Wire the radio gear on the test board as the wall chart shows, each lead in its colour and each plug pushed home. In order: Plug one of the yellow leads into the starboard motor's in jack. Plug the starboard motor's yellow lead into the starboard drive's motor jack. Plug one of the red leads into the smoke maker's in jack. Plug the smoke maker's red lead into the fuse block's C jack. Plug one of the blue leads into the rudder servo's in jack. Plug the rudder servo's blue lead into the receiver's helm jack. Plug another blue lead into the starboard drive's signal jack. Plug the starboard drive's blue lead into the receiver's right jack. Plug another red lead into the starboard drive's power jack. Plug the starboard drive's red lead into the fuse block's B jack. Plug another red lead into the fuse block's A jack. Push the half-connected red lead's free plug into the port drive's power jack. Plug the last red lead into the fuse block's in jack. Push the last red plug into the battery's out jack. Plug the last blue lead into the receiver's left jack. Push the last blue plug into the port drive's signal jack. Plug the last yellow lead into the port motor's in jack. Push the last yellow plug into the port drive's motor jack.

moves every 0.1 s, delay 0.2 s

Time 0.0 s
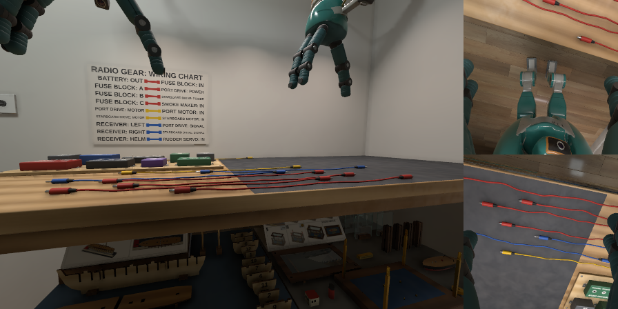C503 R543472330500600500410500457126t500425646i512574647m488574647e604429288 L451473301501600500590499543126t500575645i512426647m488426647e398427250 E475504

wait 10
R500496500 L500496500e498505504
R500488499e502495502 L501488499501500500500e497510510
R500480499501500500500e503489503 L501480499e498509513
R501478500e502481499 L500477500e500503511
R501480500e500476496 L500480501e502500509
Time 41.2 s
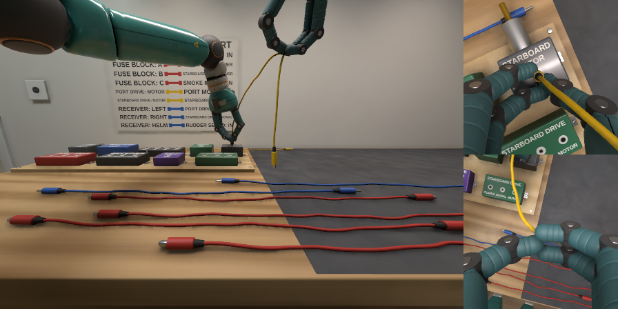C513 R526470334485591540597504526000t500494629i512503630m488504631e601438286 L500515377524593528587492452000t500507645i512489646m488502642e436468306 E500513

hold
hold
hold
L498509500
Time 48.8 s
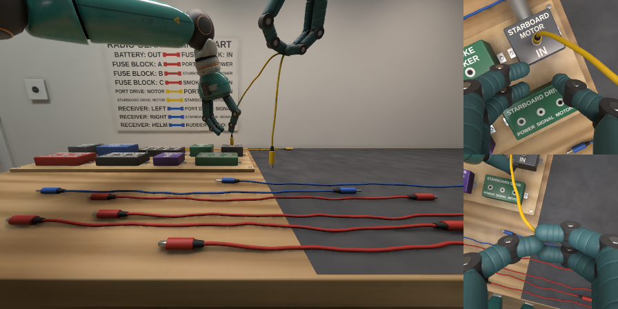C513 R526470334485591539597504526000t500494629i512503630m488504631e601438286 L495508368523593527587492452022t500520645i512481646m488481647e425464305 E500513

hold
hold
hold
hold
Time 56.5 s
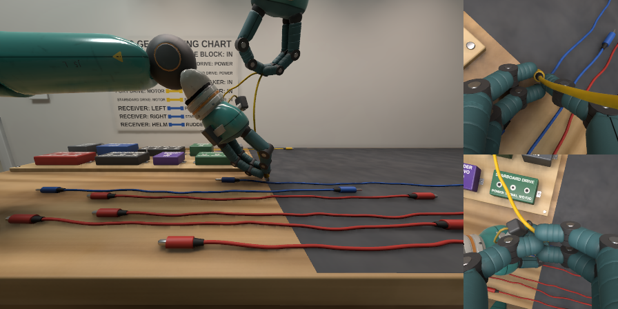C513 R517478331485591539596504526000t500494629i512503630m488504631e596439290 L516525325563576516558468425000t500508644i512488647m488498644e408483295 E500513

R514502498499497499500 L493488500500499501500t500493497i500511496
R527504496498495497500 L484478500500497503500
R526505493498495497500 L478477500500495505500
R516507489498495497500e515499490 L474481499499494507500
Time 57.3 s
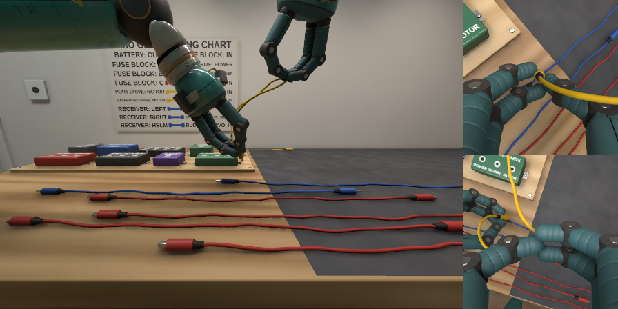C513 R526483327487593535593500536000t500494629i512503630m488504631e603441286 L500514327553582521568475431000t500508644i512488647m488498644e399474294 E500513

R493507493498495497500 L484482511499493508500
R496504502498495497500 L493486517499493508500
R504502513497495497500 L505491522499493508500
R510502521497494497500 L513496526499493508500
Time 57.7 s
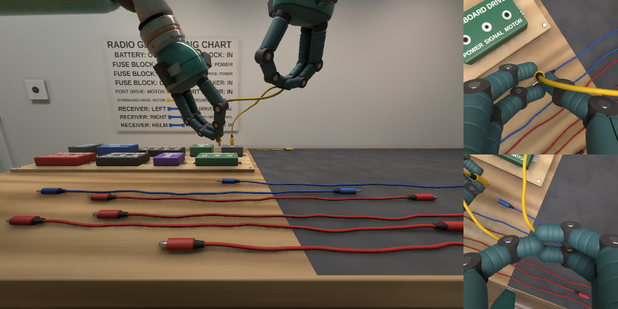C513 R523487323488594531590497543000t500494629i512503630m488504631e601442288 L491507329542587525576481438000t500508644i512488647m488498644e397466293 E500513

R511505524498494497500 L513503526499493508500
R507510524499495497500 L508509524499493507500
R499515521499495497500 L500516521500495505500t500492497i500509497
R493518517499495497500 L493519517500497503500
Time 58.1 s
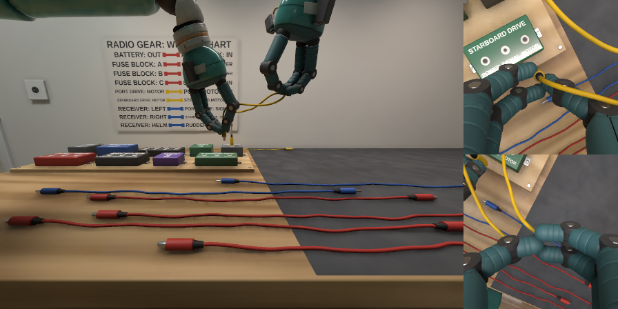C513 R526489331490596526586495551000t500494629i512503630m488504631e600444289 L495506341527592527585490448000t500508644i512488647m488498644e409462299 E500513

R493513510 L493513510
R497504504500499500500 L498505503
L501500499501500500500
hold
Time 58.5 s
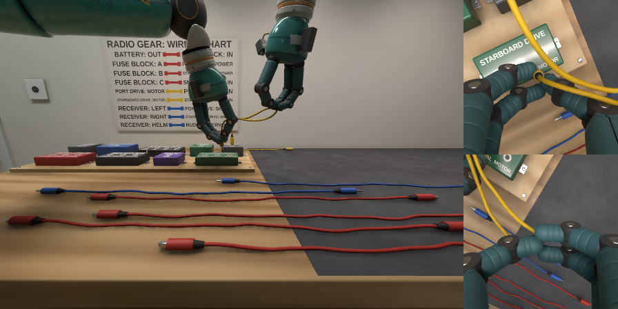C513 R524495338492597524583493556000t500494629i512503630m488504631e596448293 L493512347522594527587493452000t500508644i512488647m488498644e413465301 E500513

hold
L504498506
L509496511
L510497510
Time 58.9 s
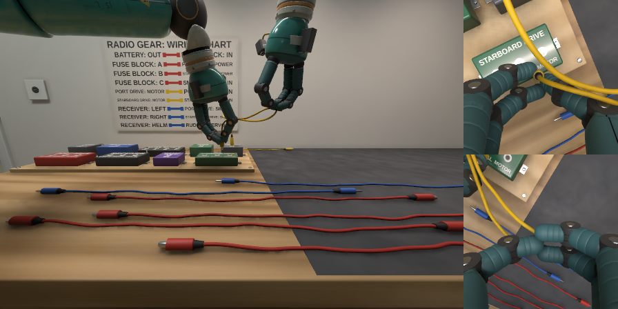C513 R524495338491597524583493556000t500494629i512503630m488504631e596448293 L493512347522593528587494451000t500508644i512488647m488498644e413465301 E500513

L507499507
L504501505
L502503503
L501505501
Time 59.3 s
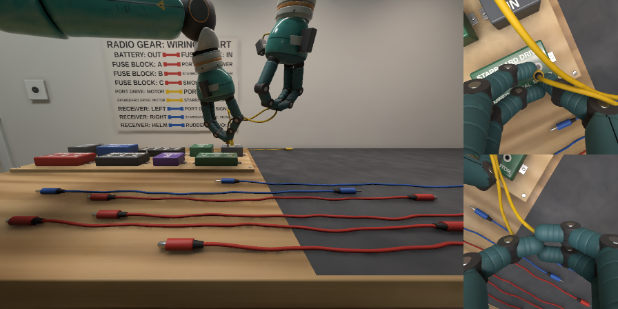C513 R524495338491597524583493556000t500494629i512503630m488504631e596448293 L497511351522593528587494451000t500508645i512488647m488498644e417464303 E500513

L500505500
L500505500
L500504500
hold
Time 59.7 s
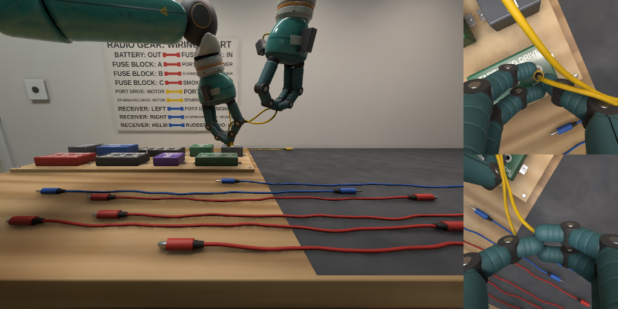C513 R524495338491597524583493556000t500494629i512503630m488504631e596448293 L497513352522593528587494451000t500508645i512488647m488498644e418465303 E500513

hold
hold
L500500500t500486492i500515493m500508497
Lt500478487i500522490m500513494
Lt500478487m500513494
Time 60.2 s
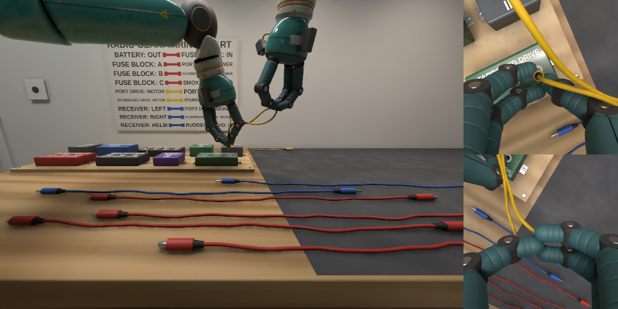C513 R524495338491597524583493556000t500494629i512503630m488504631e596448293 L497513352522593528587494451000t500508644i512488647m488498644e418466303 E500513

L500501500i500522490m500512494
L501503500
L501505500i500523489
L500507500
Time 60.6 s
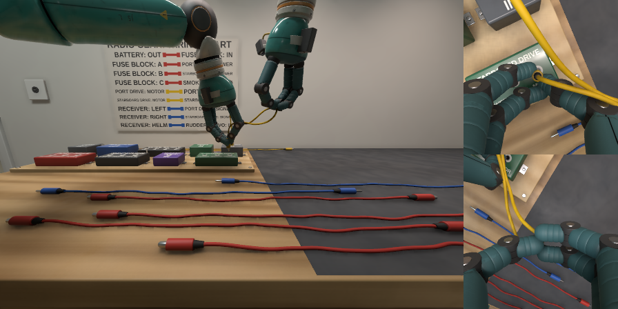C513 R525495338491597524583493556000t500494629i512503630m488504631e596448293 L497514352522593528587494451000t500506644i512488647m488501643e418466303 E500513

L500507500
L500505500
hold
hold
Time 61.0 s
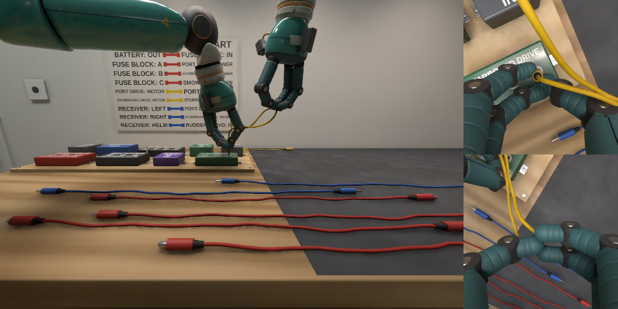C513 R525495338491597524583493556000t500494629i512503630m488504631e596448293 L498516352522593528587494451000t500506644i512488647m488501643e418467303 E500513

hold
L499503500
L499505500
hold
hold
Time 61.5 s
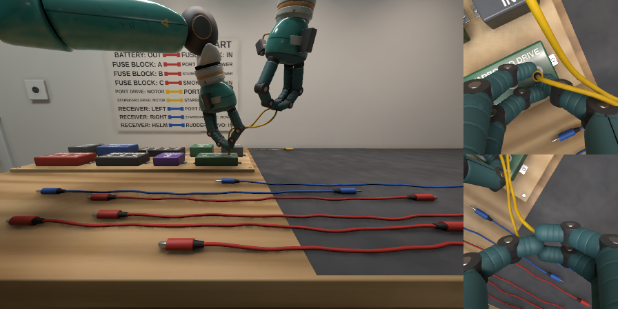C513 R525495338491597524583493556000t500494629i512503630m488504631e596448293 L498516352523593528587494451000t500506644i512488647m488501643e418468303 E500513

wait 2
L500502500
L500499500
L500497500
R500500500 L500495500
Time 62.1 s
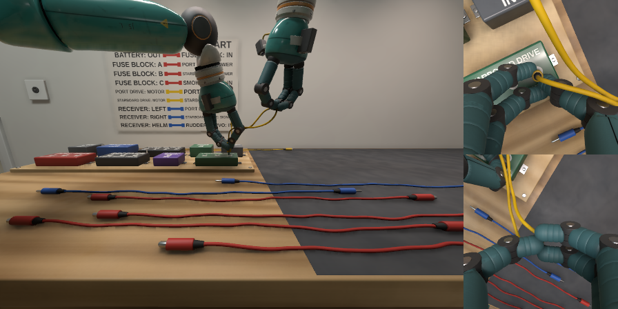C513 R524495338491597524583493556000t500494629i512503630m488504631e596448293 L498517352523593529587494451000t500506643i512488647m488501643e418468303 E500513

hold
L499498500
hold
hold
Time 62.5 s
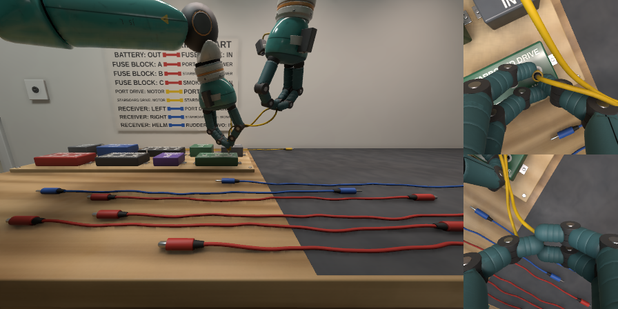C513 R524495338491597524583493556000t500494629i512503630m488504631e596448293 L498515352522593528587494451000t500506644i512488647m488501643e418467303 E500513

hold
L501502501
L502504501
L502505501
L502505501e500499500
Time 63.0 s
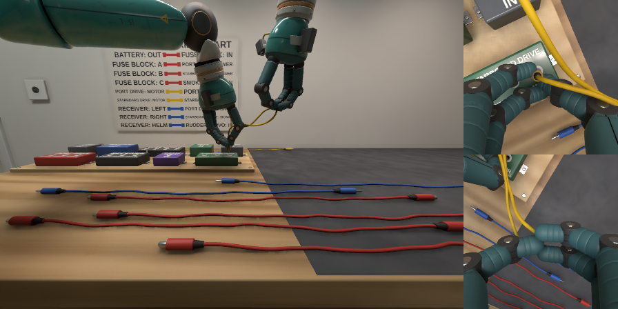C513 R524495338491597524583493556000t500494629i512503630m488504631e596448293 L498515352522593528587494451000t500506644i512488647m488501643e418467303 E500513

L501503501
hold
L499501500
hold
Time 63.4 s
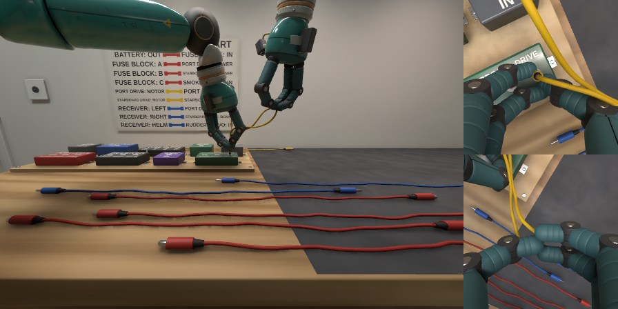C513 R525495338491597524583493556000t500494629i512503630m488504631e596448293 L498516352523593528587494451000t500506644i512488647m488501643e419467303 E500513

L498501499
L498501499
L498501499
hold
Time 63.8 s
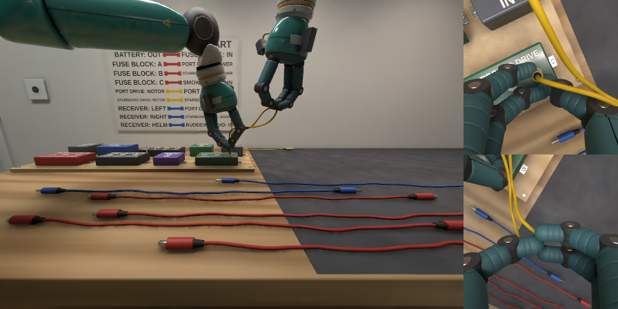C513 R525495338491597524583493556000t500494629i512503630m488504631e596448293 L498516352522593528587494451000t500506644i512488647m488501643e418466303 E500513

L500501500
hold
hold
L500502500
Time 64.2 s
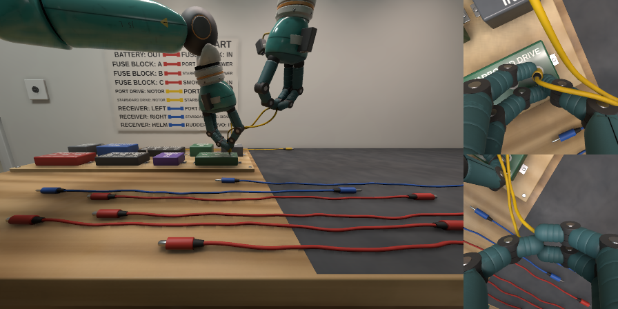C513 R525495338491597524583493556000t500494629i512503630m488504631e596448293 L498516352523593528587494451000t500506644i512488647m488501643e418467303 E500513

L500503500
L500503500500500500500
hold
L500503500
hold
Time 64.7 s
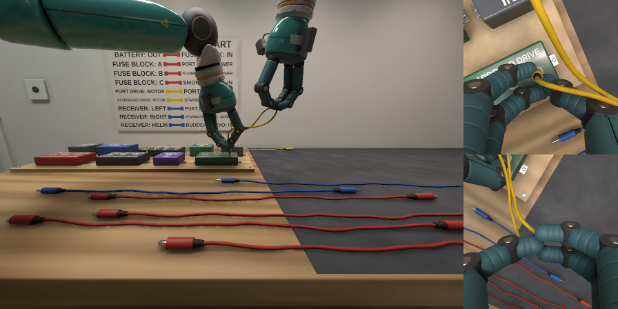C513 R524495338491597524583493556000t500494629i512503630m488504631e596448293 L498517352523593529587494451000t500506644i512488647m488501643e418467303 E500513

L500500500
L500497500
L500495501
L500494500
L501496500
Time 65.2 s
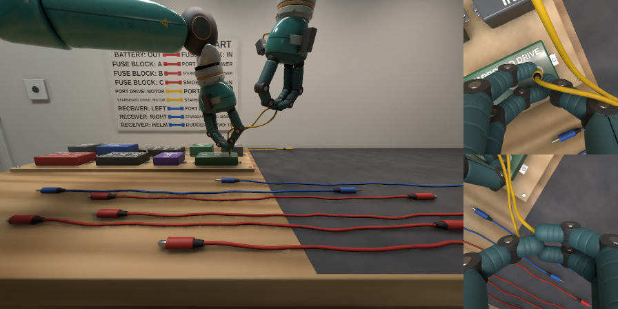C513 R526494336491597524582493557000t500494629i512503630m488504631e598448292 L499516350522593528588494452000t500506644i512488647m488501643e419466300 E500513

L501498500
hold
hold
L500502499
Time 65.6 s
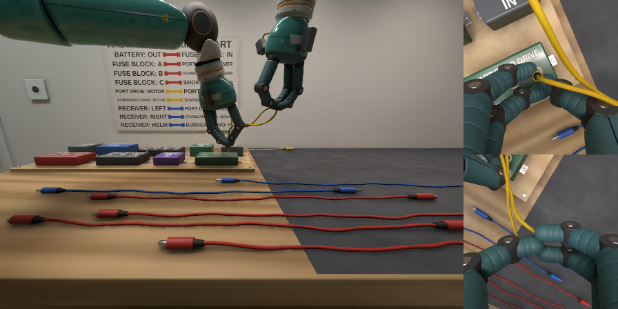C513 R526494336491597524582493557000t500494629i512503630m488504631e598447292 L499514350522593528588494452000t500506644i512488647m488501643e420465301 E500513

L500505499
L500506498
L500505498
hold
hold
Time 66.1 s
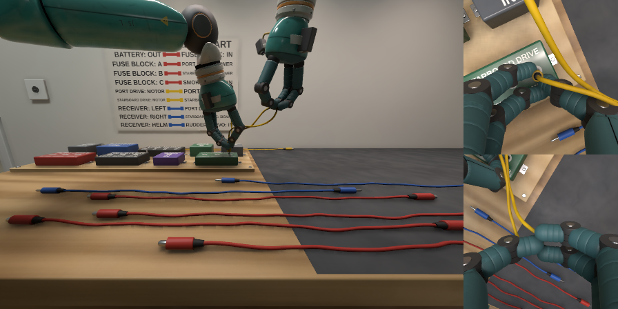C513 R526494336491597524582493557000t500494629i512503630m488504631e598447292 L499515350522593529588494452000t500506644i512488647m488501643e419466300 E500513

hold
L499503501
L499503502
L499503502
